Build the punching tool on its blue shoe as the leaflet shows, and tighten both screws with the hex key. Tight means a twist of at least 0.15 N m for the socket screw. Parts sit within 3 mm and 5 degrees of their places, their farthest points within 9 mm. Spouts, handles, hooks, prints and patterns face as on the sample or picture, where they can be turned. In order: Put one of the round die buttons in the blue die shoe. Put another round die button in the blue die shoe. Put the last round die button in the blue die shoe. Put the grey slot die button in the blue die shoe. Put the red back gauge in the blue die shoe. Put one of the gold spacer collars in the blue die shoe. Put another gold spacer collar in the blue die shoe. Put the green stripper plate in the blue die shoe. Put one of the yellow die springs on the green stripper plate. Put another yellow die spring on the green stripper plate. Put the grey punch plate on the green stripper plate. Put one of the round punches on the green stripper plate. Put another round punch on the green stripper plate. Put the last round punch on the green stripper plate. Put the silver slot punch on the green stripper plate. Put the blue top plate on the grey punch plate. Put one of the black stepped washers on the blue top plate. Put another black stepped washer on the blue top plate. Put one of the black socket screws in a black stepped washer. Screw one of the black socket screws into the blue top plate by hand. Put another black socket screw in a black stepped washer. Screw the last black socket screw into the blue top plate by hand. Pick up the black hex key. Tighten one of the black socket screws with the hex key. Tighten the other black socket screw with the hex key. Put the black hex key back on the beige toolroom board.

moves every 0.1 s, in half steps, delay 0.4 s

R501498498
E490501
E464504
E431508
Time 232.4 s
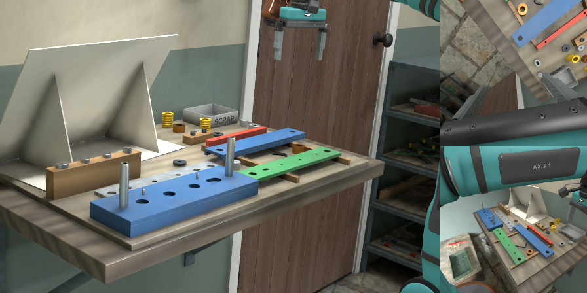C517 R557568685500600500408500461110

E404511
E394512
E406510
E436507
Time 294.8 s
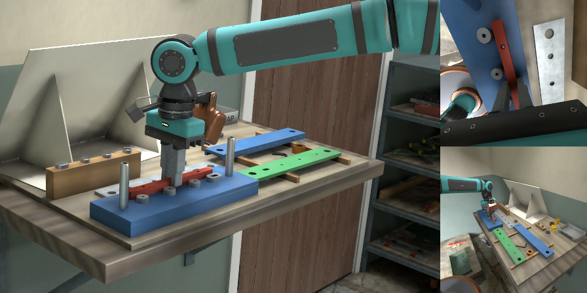C517 R485608549500600500427500568016

hold
R501514499500500500510
R501514499500500500508
hold
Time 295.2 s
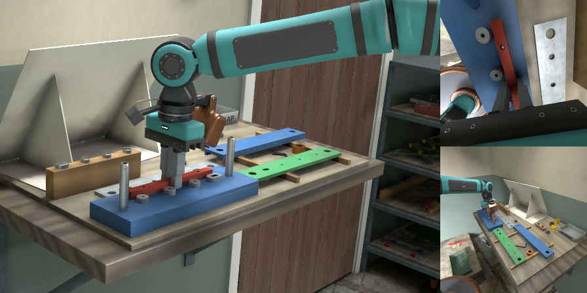C517 R485610549500600499427500568016

hold
R503510497
R503498497
R504478499
R504444499
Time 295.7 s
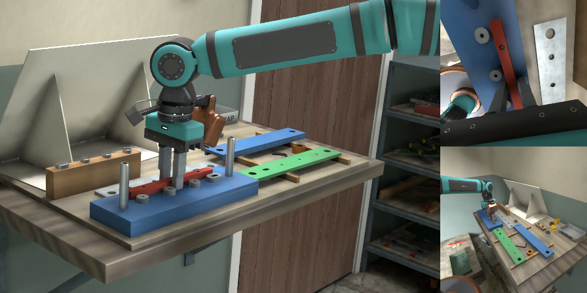C517 R485610549500600500427500568024

R507416507
R520422536500506500500
R533448570500512500500
R546476600500518500500
R551492610500522500522
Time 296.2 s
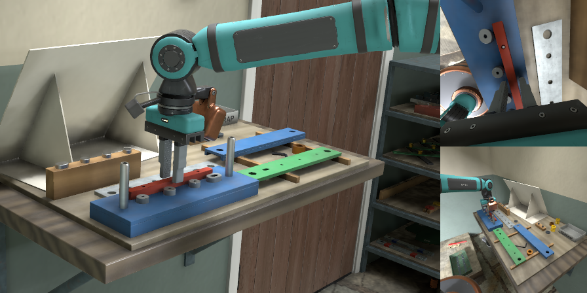C517 R486602549500600500427500568024

R553502616500522500500
R553506616502522501500
R555506617503522500500
R554506617503522500500
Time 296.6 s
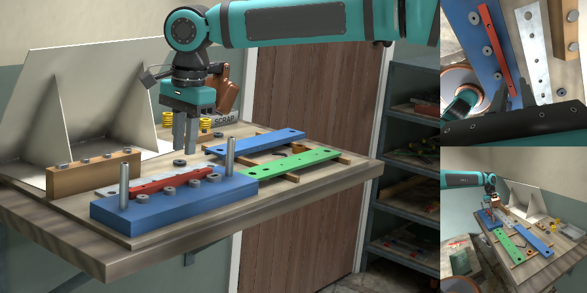C517 R492596565500600499434501575024

R552506617501522498500
R549508618501522498500
R547508620501522498500
R543508620503522499500
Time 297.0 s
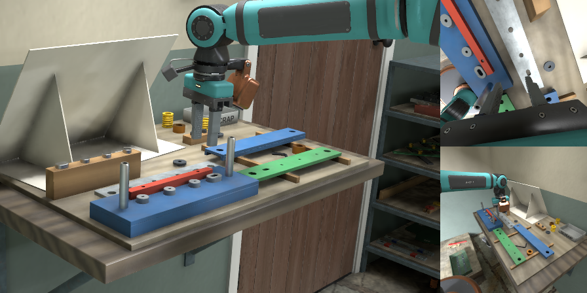C517 R502597587499600499445500584046

R535506624503524499500
R528506624503524499500
R516508626503524499500
R502510625503524499500
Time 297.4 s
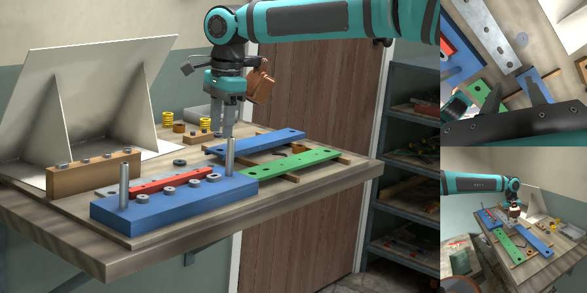C517 R510599609500600499457501590046

R482508623500524500500
R463508618500522500500
R442506609502520500500
R424506596502518500500
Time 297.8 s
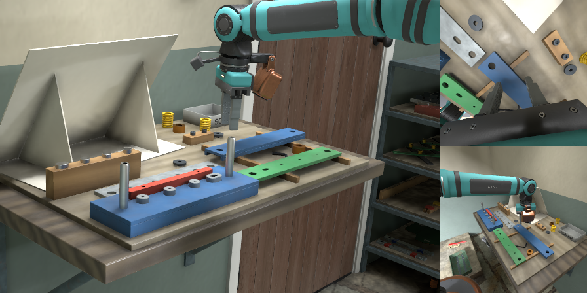C517 R513601632500600500472500596046

R411504585502516500500
R407506579500516500500
R412514574500514500500
R423522565502512500500
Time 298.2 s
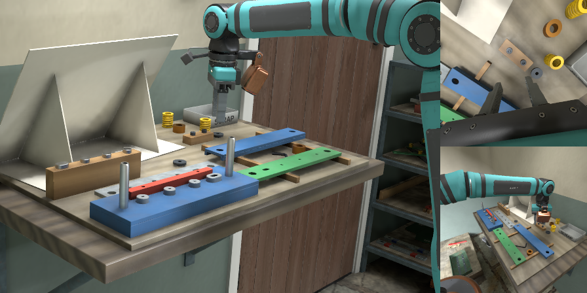C517 R503602653500600500485500599046

R447528542502508500500
R471526522
R492516506500502502500
hold
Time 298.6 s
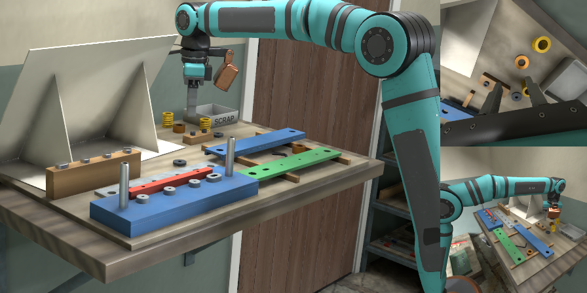C517 R487605667501600499494501600046

hold
hold
R502506498
R502516498
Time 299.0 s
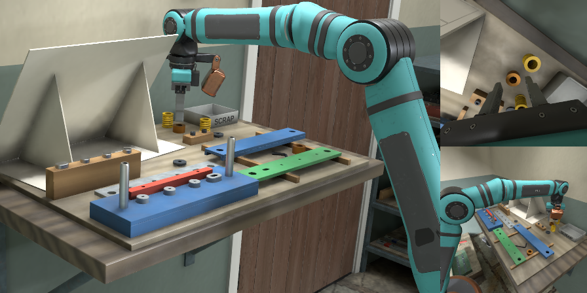C517 R483609670500600500496500600046

R502526498
R502528498
R502524498
R502518498
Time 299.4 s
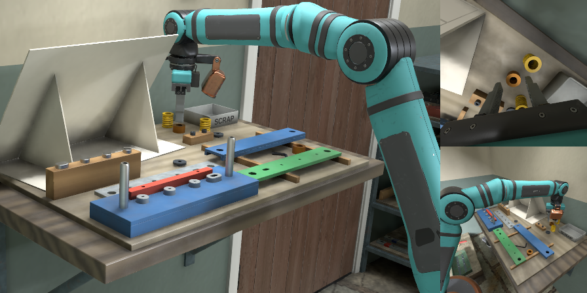C517 R483610670500600500496500600046

hold
hold
hold
R504498498500500500460
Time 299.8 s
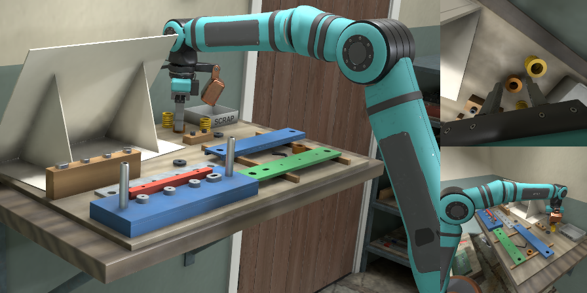C517 R483615670500600500496500600046

R504498498500500500460
R502498500500500500460
R502496500500500500490
R502496500500500500490
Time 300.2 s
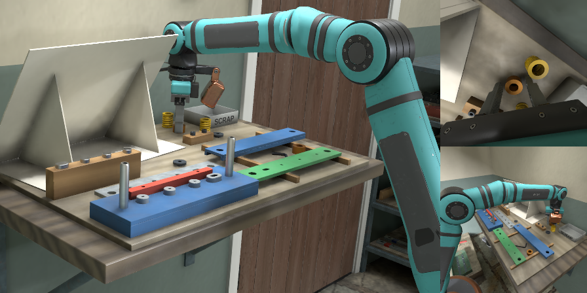C517 R483616670500600500496500600045

R502496498500500500490
hold
hold
hold
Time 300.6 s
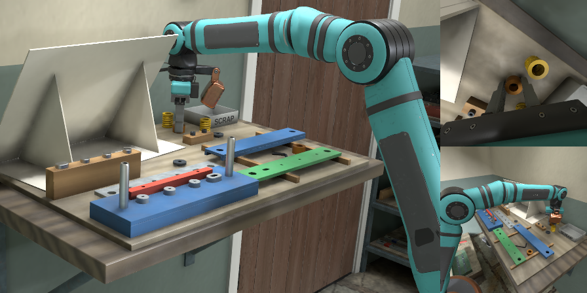C517 R483616670500600500496500600031

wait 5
R504478498
R504456498
R504420500
R502392500
R502374500
R502368498
R502366498
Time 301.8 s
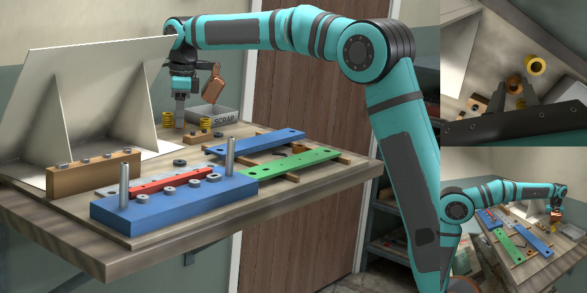C517 R483610669500600500496500600031

R502368494
R507372478
R510384456500498500500
R517416423500494502500
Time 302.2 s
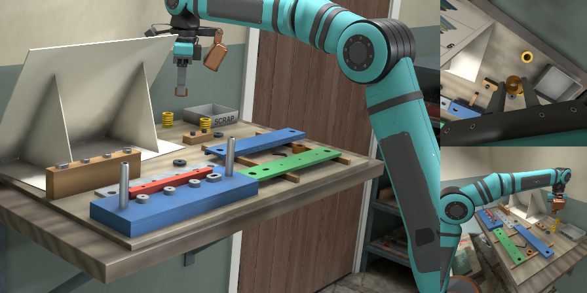C517 R483586670500600500496500600031

R522454395500492502500
R524486377500492500500
R523502371500492500500
R514510371500492500500
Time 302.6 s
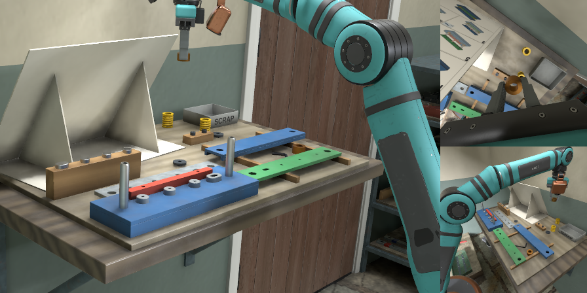C517 R484566663500600500495500600031

R508512370500490500500
R500510369500490500500
R496510369498490500500
R490510369498492500500
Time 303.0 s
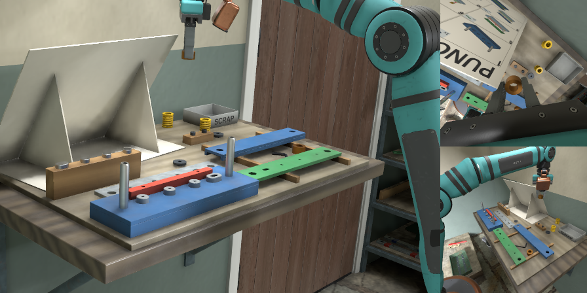C517 R487565640500600500490500599031

R487510371498492500500
R483510369500492500500
R480508371500490502500
R478508372500490502500
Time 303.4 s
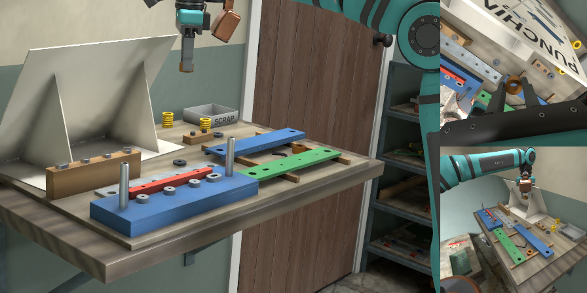C517 R486568615500600500483500599031

R478510373498490502500
R476510371498490500500
R473510372498492500500
R474510371500492500500
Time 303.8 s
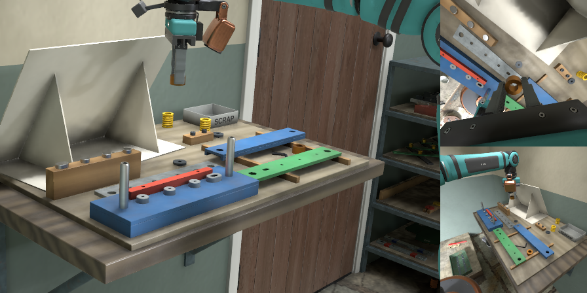C517 R482570591500600501478499597031

R473510372499492502500
R474510372499490502500
R473510373498490501500
R472510371498490499500
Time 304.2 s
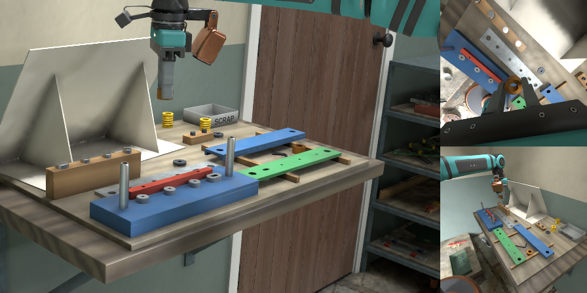C517 R477573568501600501472500596031

R471510372498492499500
R473508378498492499500
R477508389499492502500
R483504416499494502500
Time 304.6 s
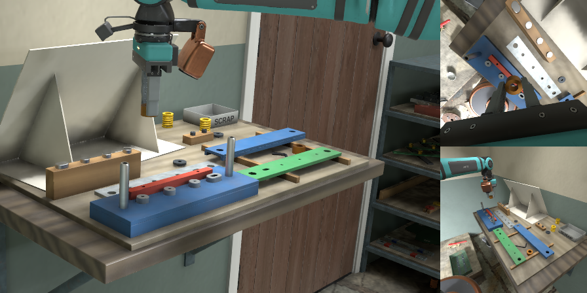C517 R472576544500600501467499594031

R488502444
R494500472498498499500
hold
hold
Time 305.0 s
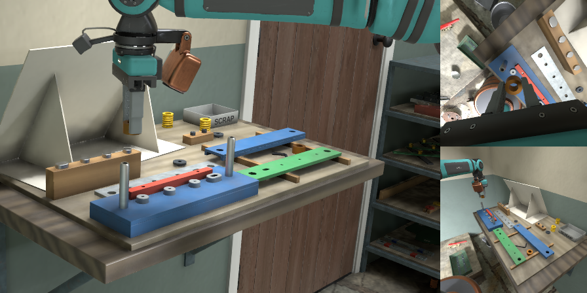C517 R468578524500600501462499592031

hold
R503512499
R503530499499500502500
R503546499
